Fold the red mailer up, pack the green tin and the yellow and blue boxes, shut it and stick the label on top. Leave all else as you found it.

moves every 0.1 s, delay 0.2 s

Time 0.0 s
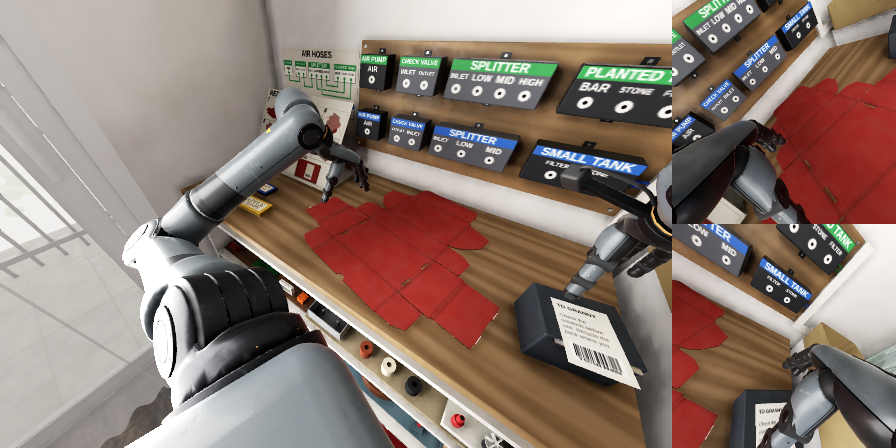C539 R593564304500600499586501552096t517487622i529606624m506607625r482607621e601527208 L506572377500600501414500449096t517513622i529394623m506393625r482393621e418572328 E558540

hold
R500498500 L500498500
R500494500e500495500 L500494500e500495500
R500489500e500489500 L500489500e500489500
R500485500e500484500 L500484499e500484499
R500480499e500480500 L500480499e500480500
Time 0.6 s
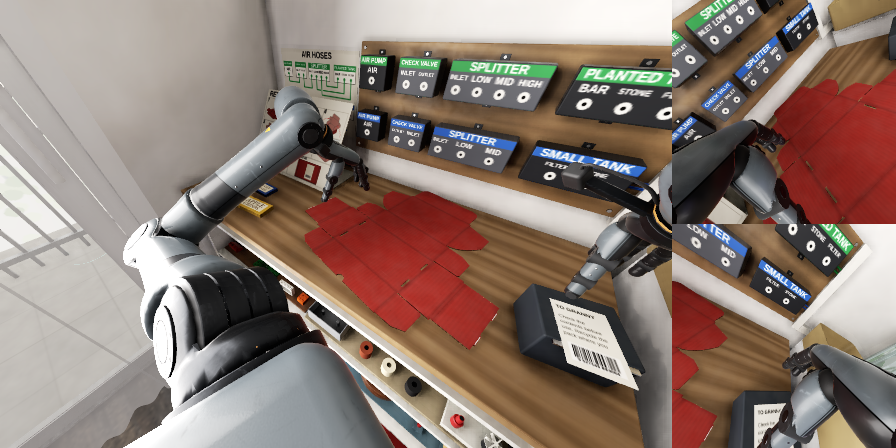C539 R593563304500600499586501552096t517487622i529606624m506607625r482607621e601527208 L506571377500600501414500449096t517513622i529394623m506393625r482393621e418572328 E558540

R499476499e500478500 L500476500e501478501
R500474500e499477500 L500474500e501477502
R500477500e499478500 L500476500e500478501
R500479500e500480500 L500479500e500480500
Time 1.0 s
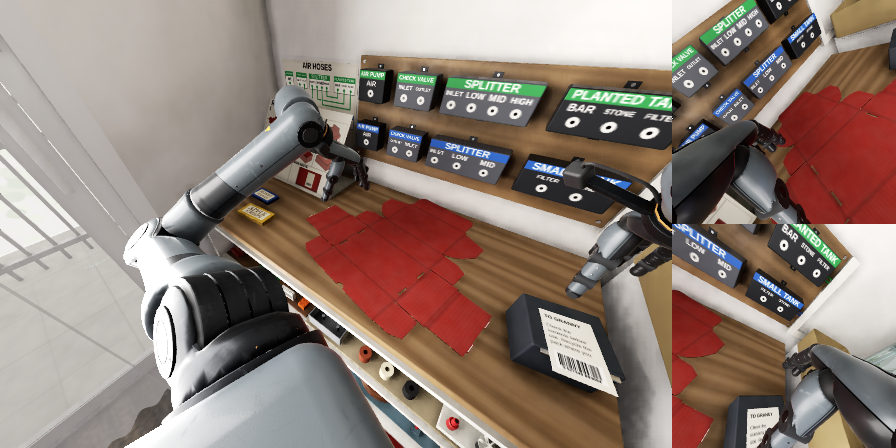C539 R593562304500600500586500552096t517487622i529606624m506607625r482607621e601527208 L506570377500600501414500450096t517513622i529394623m506393625r482393621e419572329 E558540

R500479500e500480500 L500480500e500480500
R500481500e500480500 L500481500e500481499
R500481500e500480500 L500481500e500480499
R500479500e500479500 L500479500e499479499
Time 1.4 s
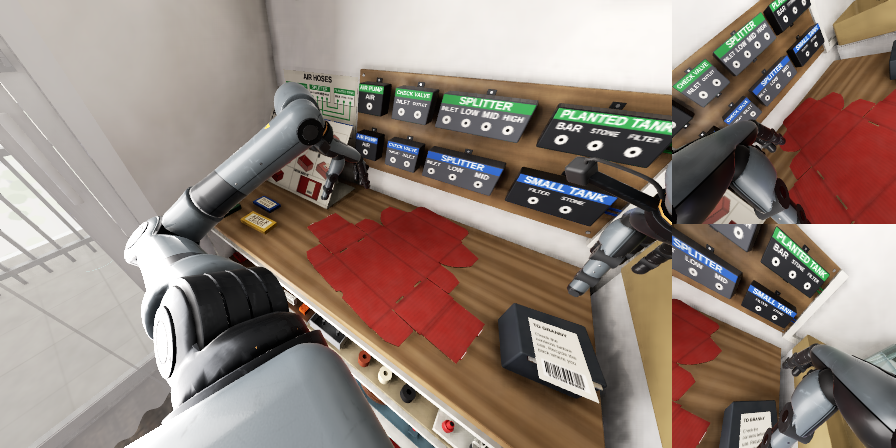C539 R593562304500600499586501552096t517487622i529606624m506607625r482607621e601526208 L506570377500600501414500449096t517513622i529394623m506393625r482393621e419571329 E558540

R500478500e500479500 L500478500e500478500
R500478499e500478500 L500478500e500478500
R500478499e500477500 L500477499e500478500
R500478500e500478500 L500478499e500478500
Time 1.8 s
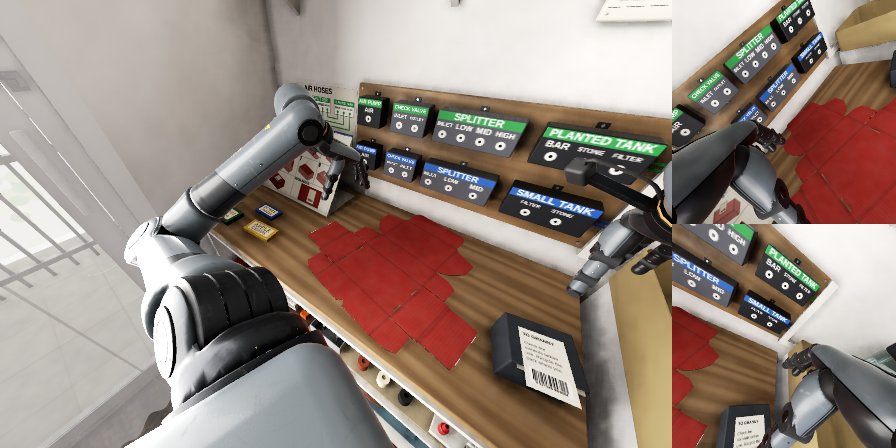C539 R593562304500600499586501552096t517487622i529606624m506607625r482607621e601527208 L506570377500600501414500449096t517513622i529394623m506393625r482393621e419571329 E558540

R500479500e500479500 L500480500e499479499
R500480500e500479500 L500480500e500479500
R500480500e500479500 L500479500e500480500
R500479500e500479500 L500479500e500479500
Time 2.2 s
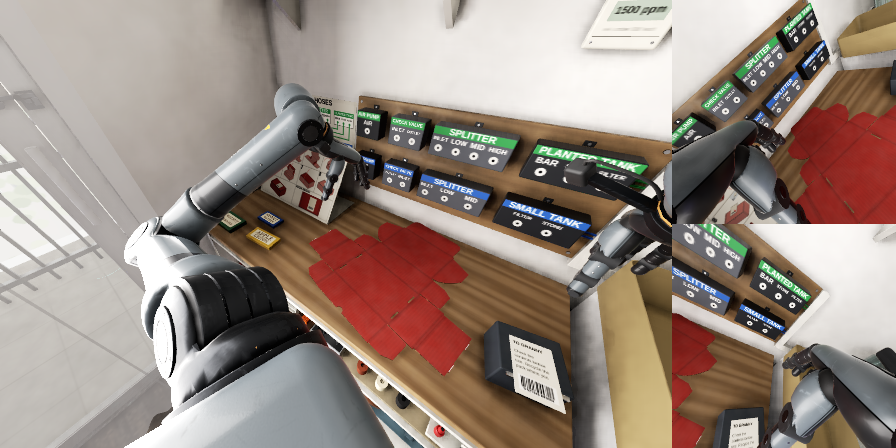C539 R593562304500600499586501552096t517487622i529606624m506607625r482607621e601526208 L506570377500600501414500449096t517513622i529394623m506393625r482393621e419571328 E558540

R500479500e500479500 L499479500e500479500
R500480500e500480500 L499480500e500480499
R500484500e501482500 L500484500e499481498
R500488500e501486500 L501489500e499485498
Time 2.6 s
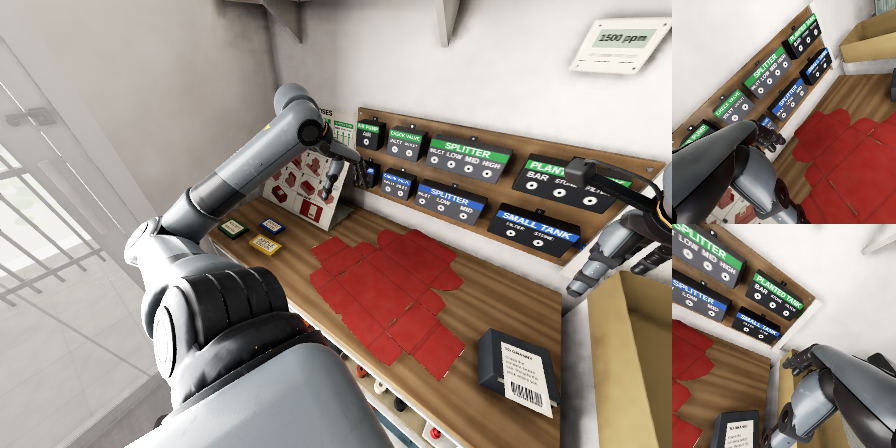C539 R593563304500600500586501552096t517487622i529606624m506607625r482607621e601528208 L506571377500600501414500449096t517513622i529394623m506393625r482393621e419573328 E558540

R500494499e500492500 L500494499e499492499
hold
R500499500
hold
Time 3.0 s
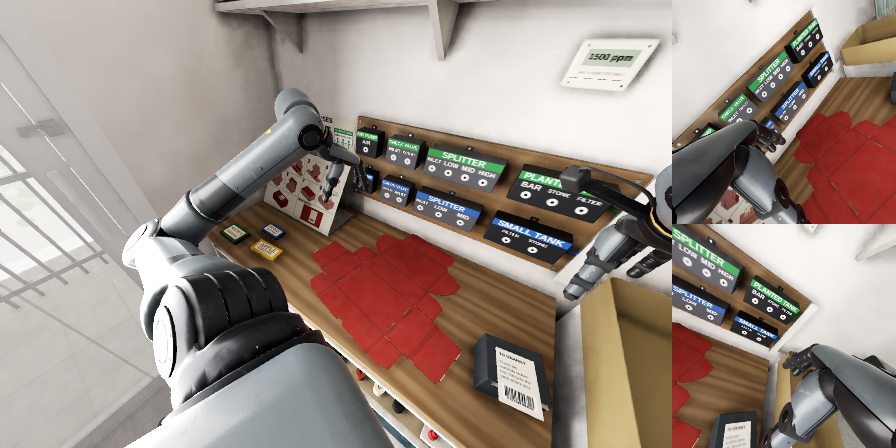C539 R593564304500600499586501552096t517487622i529606624m506607625r482607621e601527208 L505572377500600501414500449096t517513622i529394623m506393625r482393621e418572328 E558540

hold
B500500499
B499500493
B496500481
L501499500 B493500466
R500499497 B491500453
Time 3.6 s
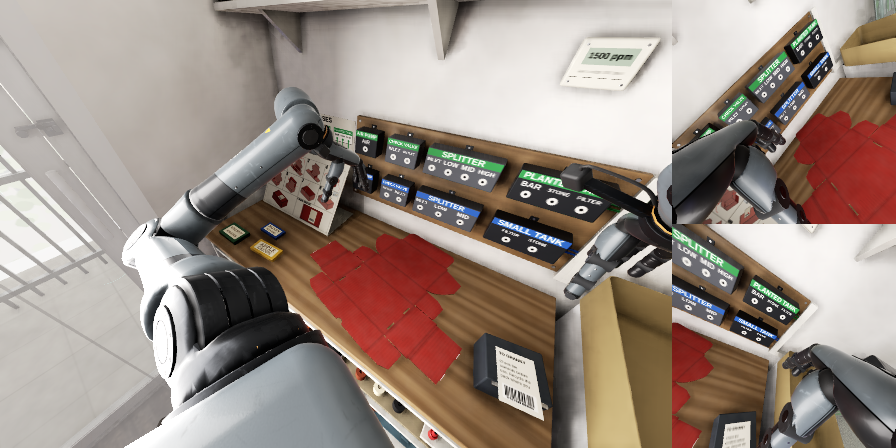C539 R593563304500600499586501552096t517487622i529606624m506607625r482607621e601527206 L506572376500600501414500449096t517513622i529394623m506393625r482393621e419572328 E558540

R501499497 L502498498 B489501443
B486501435
R501500499 B485501429
L499500499 B485501427
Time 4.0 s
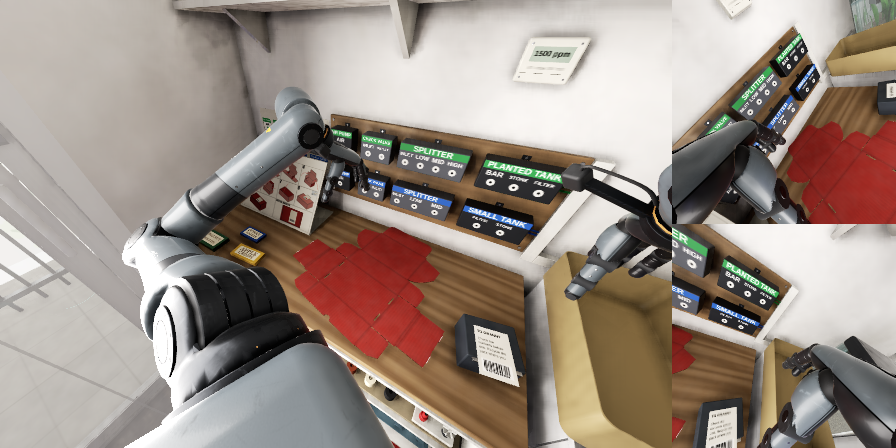C539 R593563304500600499586501552096t517487622i529606623m506607625r482607621e600527204 L506571377500600501414500450096t517513622i529394623m506393625r482393621e420571329 E558540

R499499499 B485501426
B485501427
B486501431
B487501439
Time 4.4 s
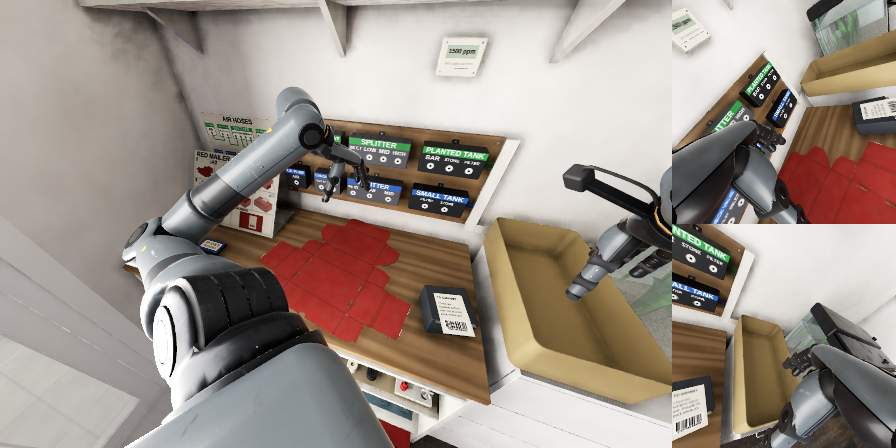C539 R593563304500600499586501552096t517487622i529606623m506607625r482607621e600527204 L506571377500600501414500449096t517513622i529394623m506393625r482393621e420571330 E558540

B489501449
B492501460
R499500502 L499500501 B494500472
B497500486
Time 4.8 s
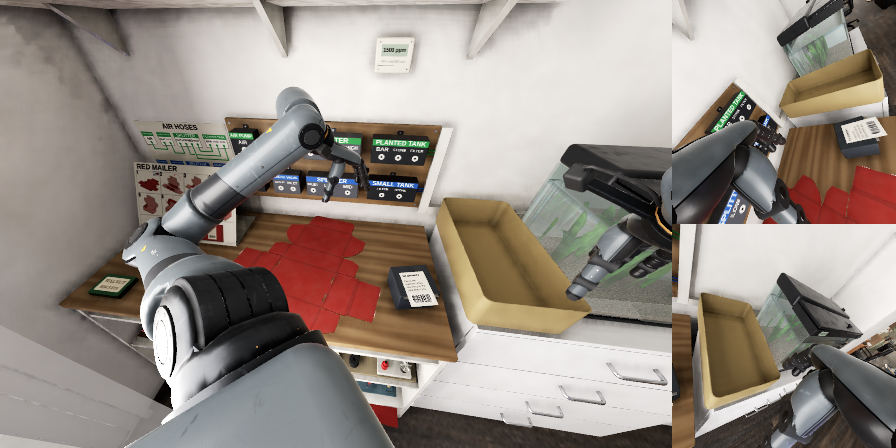C539 R593563304500600500586500552096t517487622i529606624m506607625r482607621e601527206 L506571377500600501414500449096t517513622i529394623m506393625r482393621e419571329 E558540

R499500502 L498500501 B497500497
B489500505
B478500510
B466500515
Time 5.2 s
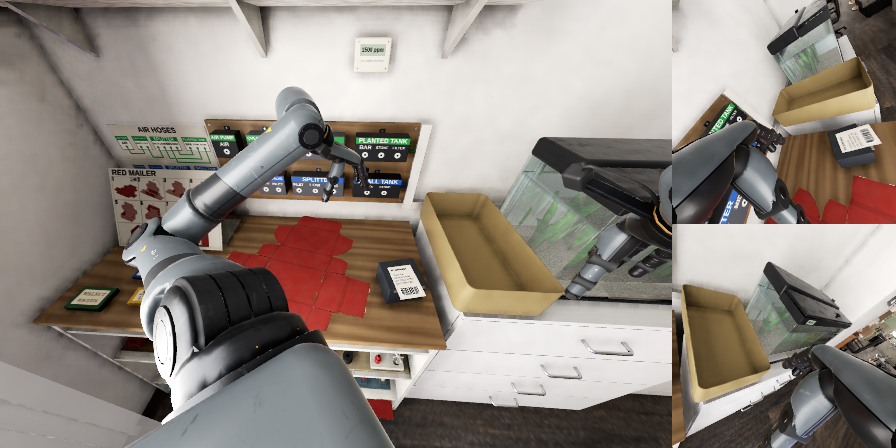C539 R592564304499600499586501552096t517487622i529606623m506607625r482607621e600527207 L505571377500600501414500449096t517513622i529394623m506393625r482393621e416572327 E558540

B456499519
B448499523
L497499499 B442499524
B437499524
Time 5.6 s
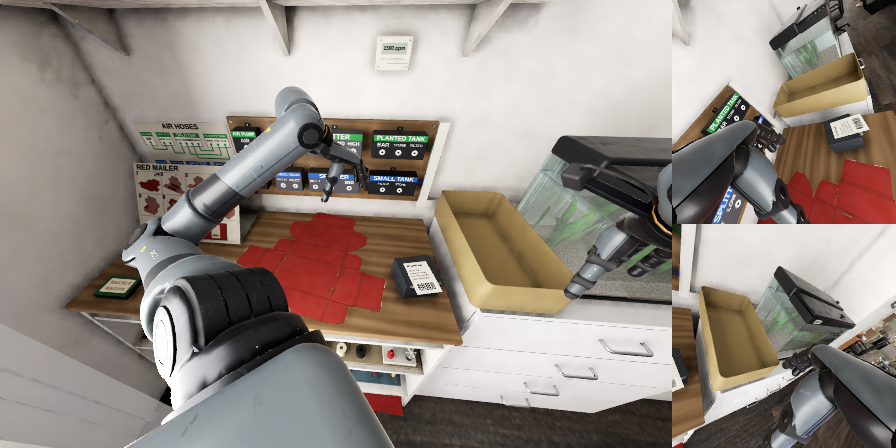C539 R592563304499600499586501552096t517487622i529606623m506607625r482607621e598527207 L506571377500600501414500449096t517513622i529394623m506393625r482393621e414572326 E558540

B436499525
R499499499 B436499525
B439499525
B444499523
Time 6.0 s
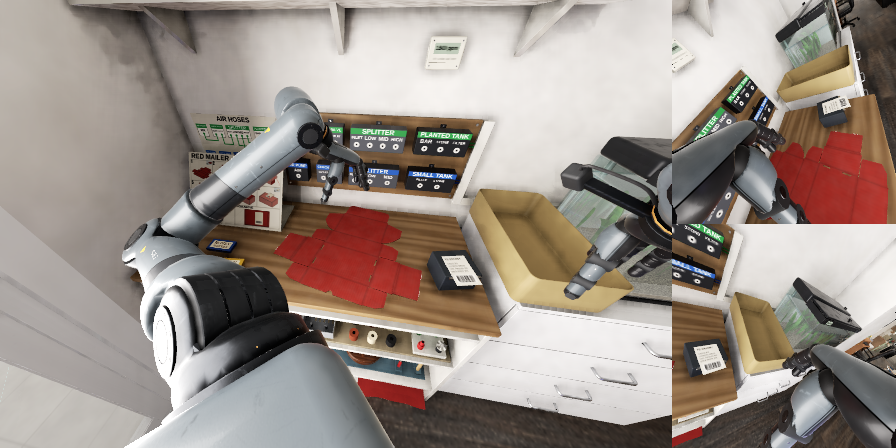C539 R593563304500600499586501552096t517487622i529606623m506607625r482607621e601527208 L505571377500600501414500449096t517513622i529394623m506393625r482393621e418572328 E558540

B451499520
B460499515
R504502500 L504501501 B471499511
B482500505
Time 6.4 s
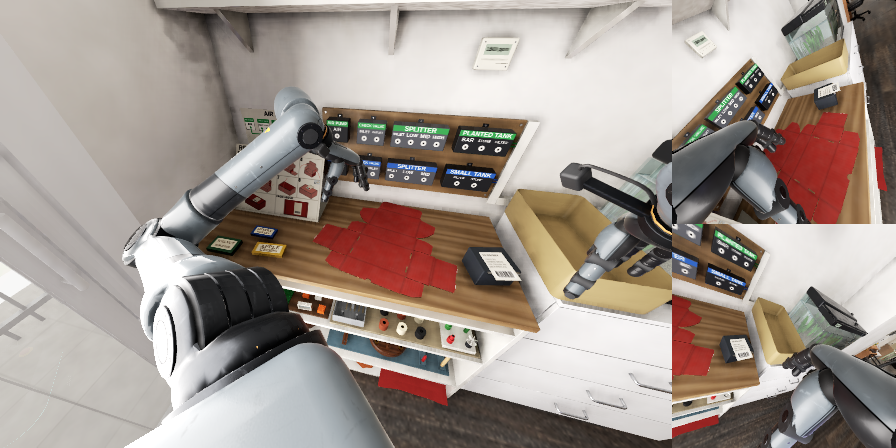C539 R593563305500600500586500552096t517487622i529606623m506607625r482607621e601527208 L506571377500600501414501449096t517513622i529394623m506393625r482393621e417572327 E558540

B493500502
B502500505
B507500516
B511500529
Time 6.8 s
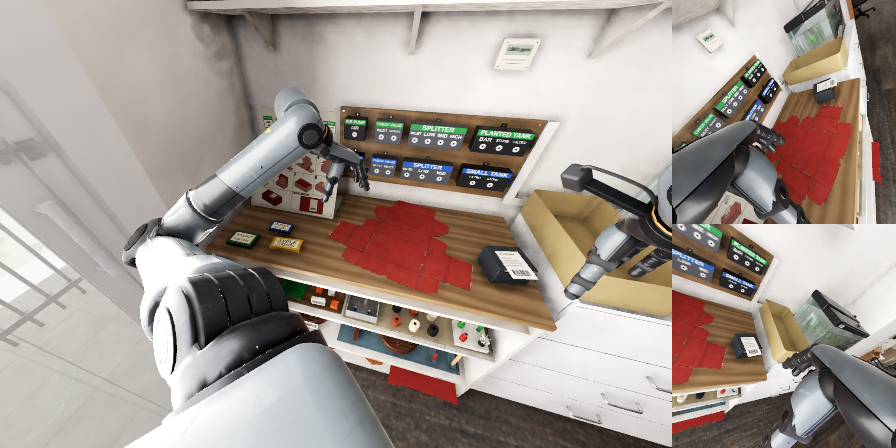C539 R593563304500600500586500551096t517487622i529606623m506607625r482607621e602527209 L506571377500600501414501449096t517513622i529394623m506393625r482393621e419572328 E558540

R498499502 L498500501 B514500542
R497499502 L497500501 B517501551
B521501559
B524501565
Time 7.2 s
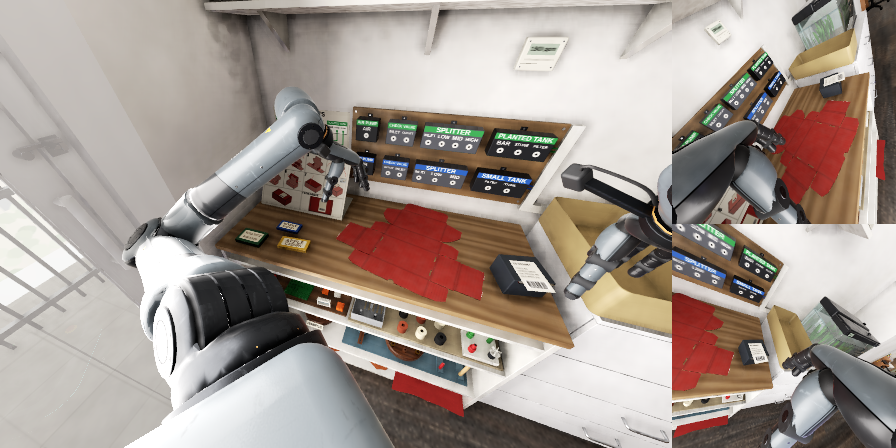C539 R592563305500600500586500552096t517487622i529606623m506607625r482607621e601527208 L505571377500600501414500449096t517513622i529394623m506393625r482393621e418572328 E558540

L501500500 B525501570
L500500500 B526502575
R498499501 B527502578
B527502577
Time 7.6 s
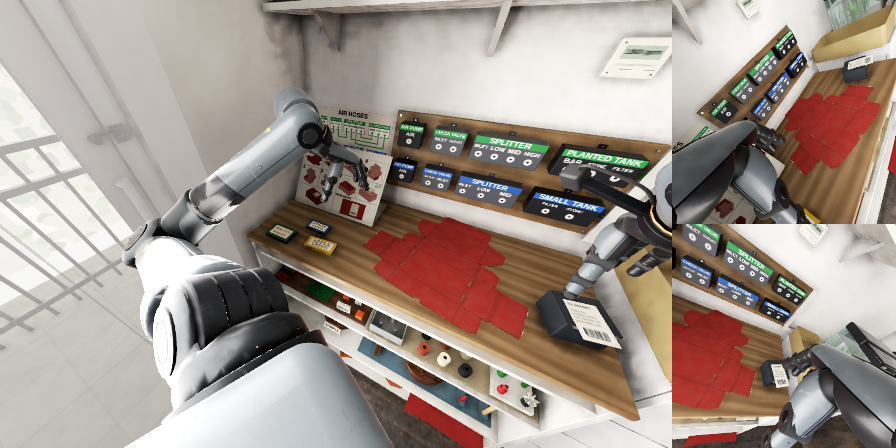C539 R592564305500600500586501552096t517487622i529606623m506607625r482607621e602527212 L505571377500600501414500449096t517513622i529394623m506393625r482393621e416572326 E558540

B527502574
B526502571
B524502567
R500500499 B521501560
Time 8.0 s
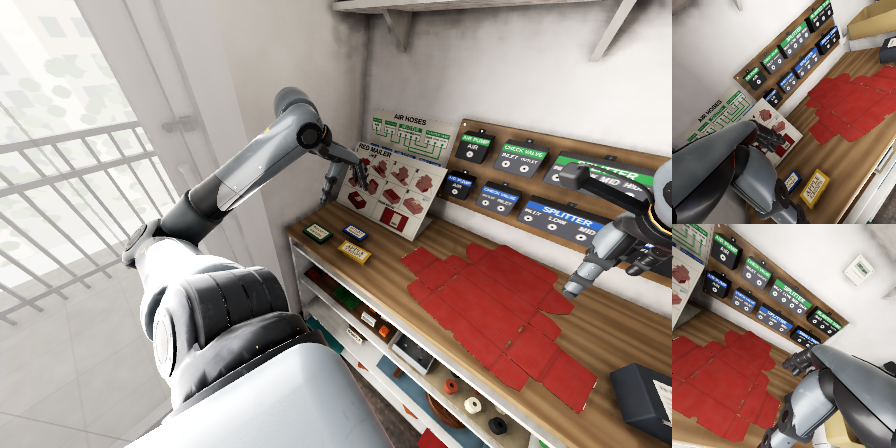C539 R592563305500600499586501552096t517487622i529606623m506607625r482607621e603527212 L505571377500600501414500449096t517513622i529394623m506393625r482393621e417572326 E558540

B518501551
B515501542
R500499498 B512501532
L501499499 B508500521
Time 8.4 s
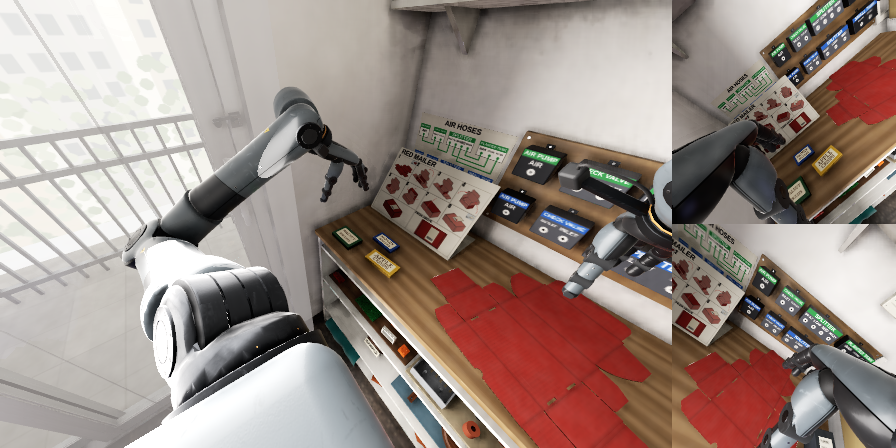C539 R592563305500600499586501552096t517487622i529606623m506607625r482607621e601527208 L505572377500600501414500449096t517513622i529394623m506393625r482393621e418572327 E558540

R501500498 B503500509
L501499498
L500499498
hold
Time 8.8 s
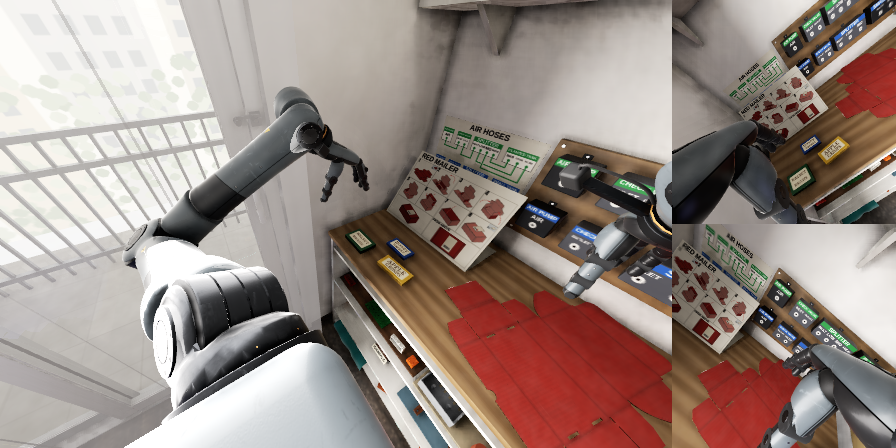C539 R592564304500600499586501551096t517487622i529606623m506607625r482607621e601527207 L505572377500600501414500449096t517513622i529394623m506393625r482393621e418572327 E558540

R500500500
hold
hold
hold
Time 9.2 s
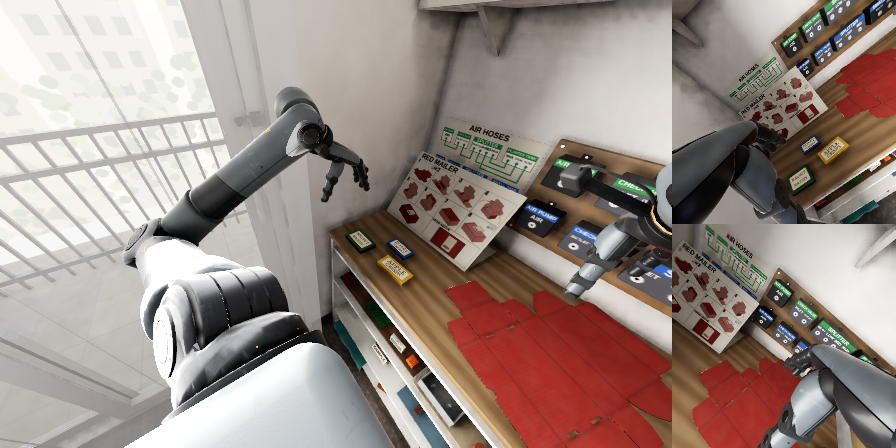C539 R592563304500600499586500552096t517487622i529606623m506607625r482607621e601527208 L506571377500600501414500449096t517513622i529394623m506393625r482393621e418572328 E558540

hold
E488503
E462510
E429518
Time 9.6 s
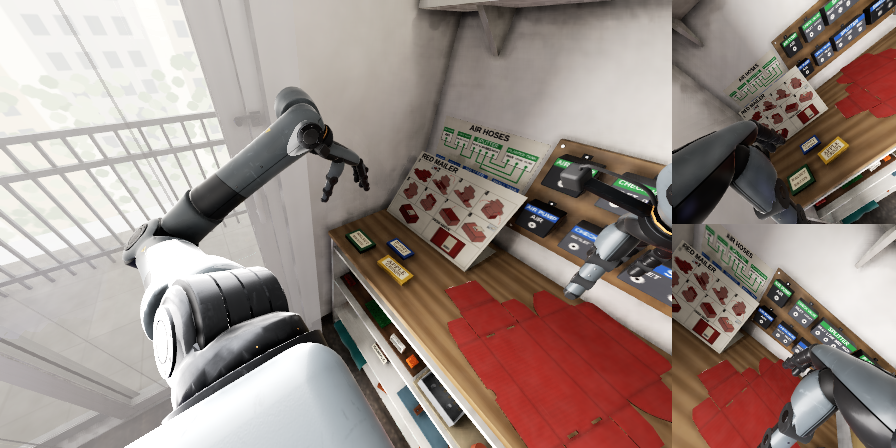C539 R592563305500600500586500552096t517487622i529606623m506607625r482607621e601527208 L505571377500600501414500449096t517513622i529394623m506393625r482393621e418572328 E558540

E397526
E374532
E363535
E366534
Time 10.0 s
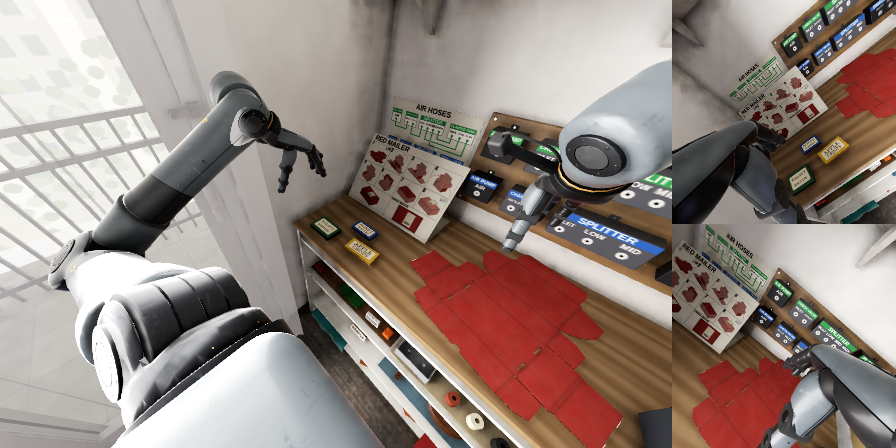C545 R558562337500600499559501581096t517487622i529606623m506607625r482607621e603525251 L449570370500600501440500420096t517513622i529394623m506393625r482393621e388570292 E536546

E382530
E411523
E446514
hold
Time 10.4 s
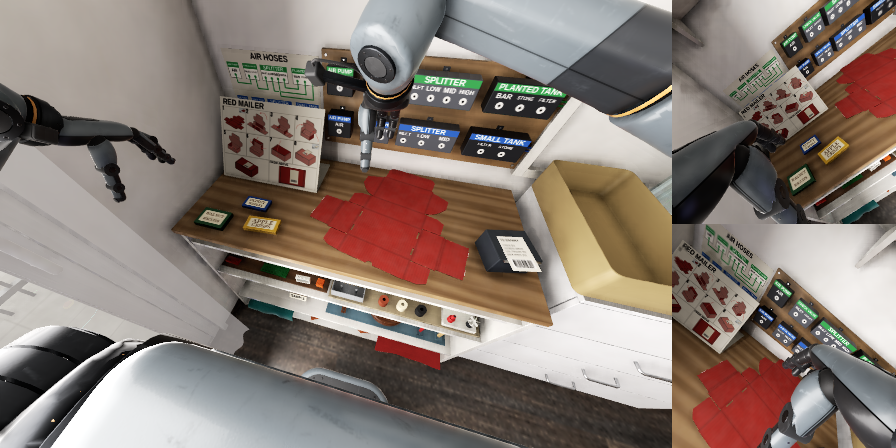C552 R502560356500600499514501599096t517487622i529606623m506607625r482607621e582523302 L391568334499600500485500401096t517513622i529394623m506393625r482393621e374568235 E508553

hold
hold
hold
hold
